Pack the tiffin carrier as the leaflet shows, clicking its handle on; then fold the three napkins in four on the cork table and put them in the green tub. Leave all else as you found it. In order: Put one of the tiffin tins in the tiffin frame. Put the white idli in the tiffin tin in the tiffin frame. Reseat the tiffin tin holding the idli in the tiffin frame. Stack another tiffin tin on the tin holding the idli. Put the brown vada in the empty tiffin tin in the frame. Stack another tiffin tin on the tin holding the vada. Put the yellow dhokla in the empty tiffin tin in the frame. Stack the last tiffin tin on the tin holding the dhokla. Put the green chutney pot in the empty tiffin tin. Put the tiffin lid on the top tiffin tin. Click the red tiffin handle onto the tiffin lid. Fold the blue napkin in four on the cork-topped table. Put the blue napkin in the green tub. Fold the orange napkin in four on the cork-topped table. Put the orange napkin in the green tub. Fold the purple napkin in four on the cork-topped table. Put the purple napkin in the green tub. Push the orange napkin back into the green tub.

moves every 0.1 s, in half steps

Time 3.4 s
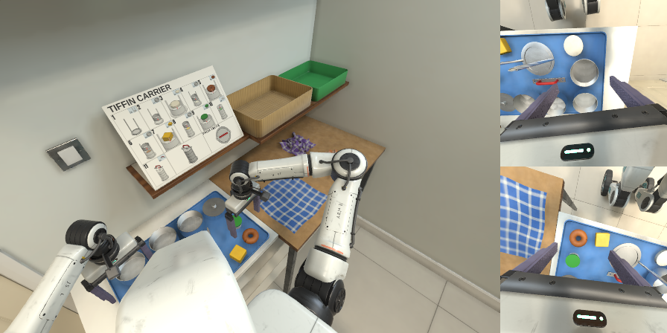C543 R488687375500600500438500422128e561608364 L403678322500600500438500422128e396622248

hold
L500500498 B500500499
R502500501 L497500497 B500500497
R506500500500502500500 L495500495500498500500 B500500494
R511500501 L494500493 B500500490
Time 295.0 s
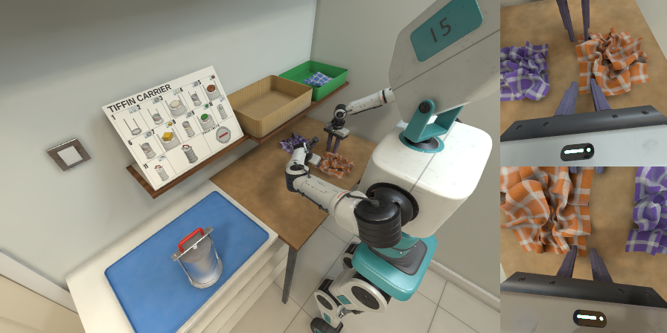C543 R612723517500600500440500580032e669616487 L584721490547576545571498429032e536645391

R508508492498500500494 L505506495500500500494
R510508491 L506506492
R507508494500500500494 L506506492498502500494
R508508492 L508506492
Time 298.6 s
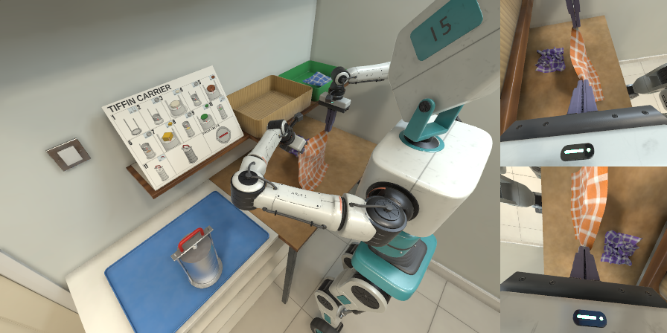C543 R589664487500600500430500571002e664593485 L550662449546576546570500429002e494608347

R455468460 L452466456
R455468460e453472493 L452466454e493486446
R455468460e454468489 L450466457
R457468461e454474489 L452468458
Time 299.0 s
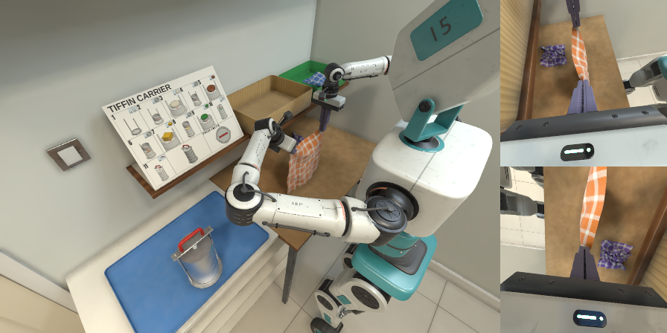C543 R579656478500600500430500571002e653587484 L538654439546576545570500429002e492606335

R460470465 L457470461
R467476473 L465476467
R474482478 L471482476
R482488484 L482488484
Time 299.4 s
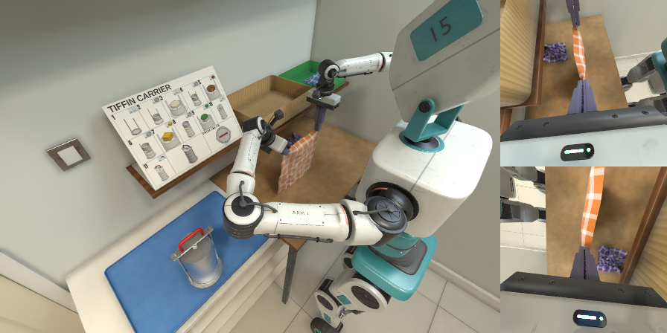C543 R571651472500600500430500571002e646584482 L530649432546576545570500429002e491606327

R489492490 L489492490
L495496495
L498498499500500502500
hold
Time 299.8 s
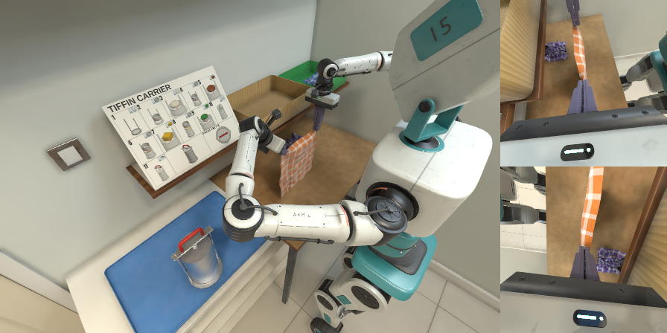C543 R570650470500600500430500571002e644583481 L529648430546576545570500429002e491605325

R500500500
hold
hold
hold
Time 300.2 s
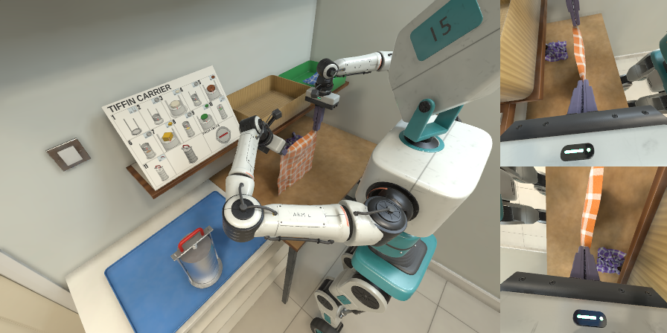C543 R570650470500600500430500571002e644583481 L529648430546577545570500429002e491605325

hold
hold
hold
hold
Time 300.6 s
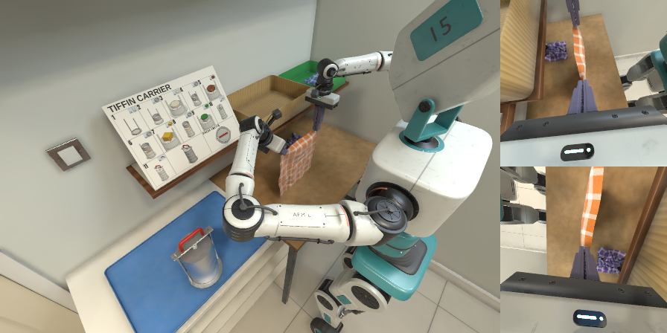C543 R570650470500600500430500571002e644583481 L529648430546577545570500429002e491605325

hold
hold
hold
hold
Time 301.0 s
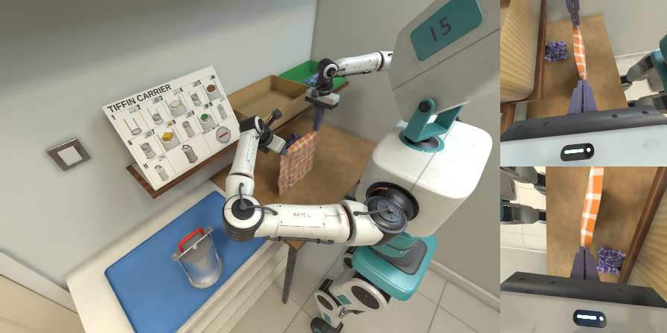C543 R570650470500600500430500571002e644583481 L529648430546577545570500429002e491605325

hold
hold
hold
hold
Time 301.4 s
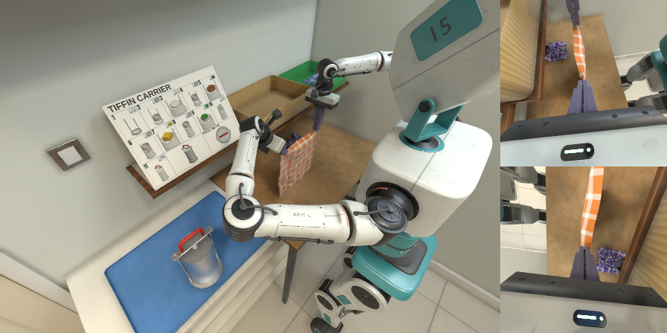C543 R570650470500600500430500571002e644583481 L529648430546577545570500429002e491605325

hold
hold
R497502503502500501500 L494502501500500502500
R493504504505500503500 L490504502503500503500
R487506505508500506500 L484506504508500506500
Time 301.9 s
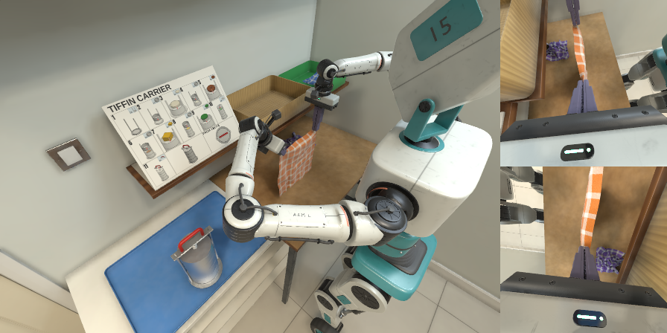C543 R568650471498600503430497571002e644583481 L527648431544577547570503429002e491606325

R484508508509500510500 L480508503511500510500
R482510511511500512500 L478510503511500512500
R480510511511500512500 L477510506511500512500
R478510512511500512500 L475510506511500512500
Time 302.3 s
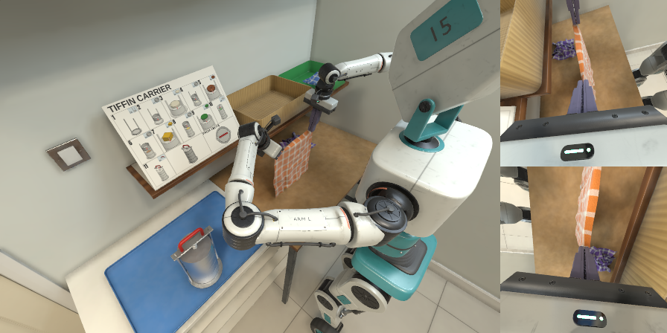C543 R564652473490599511431485571002e645584481 L522650432538576553569515429002e491607322

R480510509511500512500 L476512504511500512500
R484514504509500510500 L481516499509500510500
R491520496506500507500 L487520491506500507500
R501528487 L496528483502498501500
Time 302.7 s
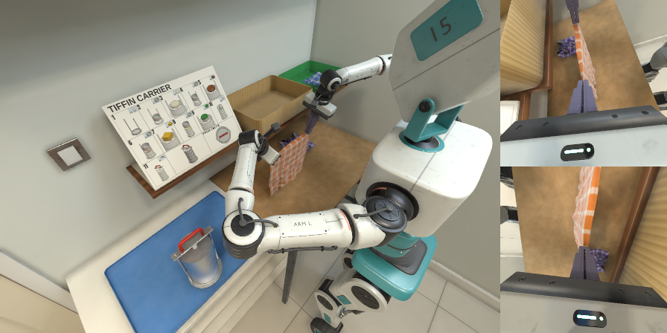C543 R561656473483597516432477569002e645584482 L519654431533574558568523431002e492609318

R511532477500500498500 L504532474500498498500
R522526472497500497500e502500500 L517526469495500497500
R529516468495500495500 L527516467495500495500
R533512469495500495500 L531512466495500495500e505498478
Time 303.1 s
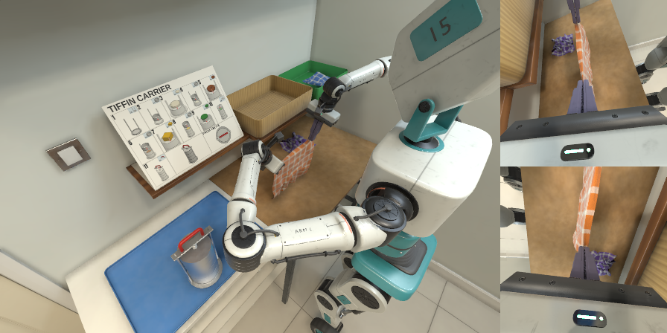C543 R566661467485598514431480570002e646585482 L523659424535575556569520431002e492612312

R535514468497500495500 L533512465495500495500e505498480
R533520469496500493500 L529518468495500495500e505502478
R530526472494500493500 L526526471495500495500e504506484
R529532474495500495500 L524530473495500495500e503508489
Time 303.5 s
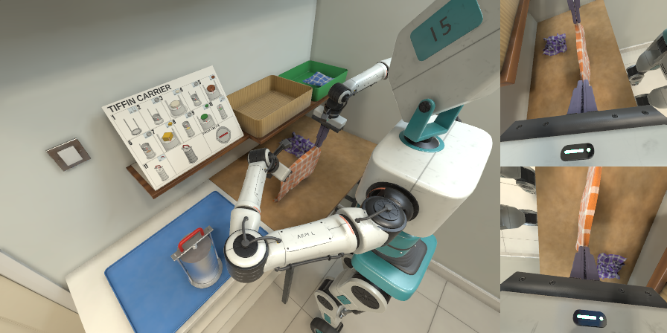C543 R573666460489599510431485570002e647586483 L530664418538575554570515430002e493612307

R527534477497500495500 L526532473495500497500e505506486
R525534477497500495500 L523536476495500497500
R523536478497500495500 L519538479495500497500
R522538480497500495500 L519538479495500495500
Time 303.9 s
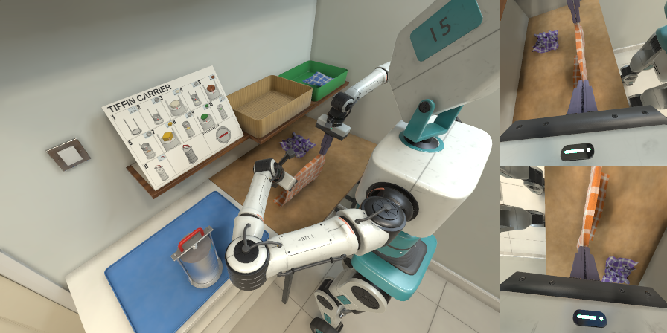C543 R578674455492599508430489571002e648589484 L535672413540576551570511430002e494614305

R520540483495500495500 L517538479495500495500
R520540483495500495500 L517540479495500497500
R520540483497500495500 L518540481495500497500
R520540483497500497500 L518540481495500497500
